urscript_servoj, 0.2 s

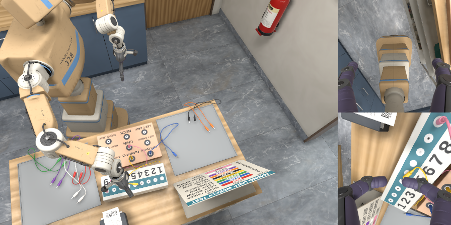R joints 92 68 -95 59 -75 -5 -43, 409 -644 165, 18 -16 -97, -54 81 -23, 22, tips 0 -20 130, 0 19 131. L joints 117 -14 -103 78 -76 30 -87, 347 -18 266, 0 0 -100, 0 -100 0, 126, tips 0 75 146, 0 -74 147. Torso joints 609. Base. Camera 559 -864 1310, 3 48 -88, 100 0 3
servoj([1.6086, 1.1865, -1.6661, 1.0330, -1.3117, -0.0883, -0.7581]) # right
rq_move(210) # right
set_thumb([0.000, -0.020, 0.130]) # right
set_index([0.000, 0.019, 0.131]) # right
servoj([2.0485, -0.2489, -1.7972, 1.3613, -1.3231, 0.5165, -1.5186]) # left
rq_move(0) # left
set_thumb([0.000, 0.075, 0.146]) # left
set_index([0.000, -0.074, 0.147]) # left
set_torso([0.609])
set_base([0.000, 0.000, 0.0000])

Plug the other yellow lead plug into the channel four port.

servoj([1.5310, 1.2319, -1.5650, 1.0867, -1.2750, -0.0489, -0.4127]) # right
set_thumb([0.000, -0.019, 0.131]) # right
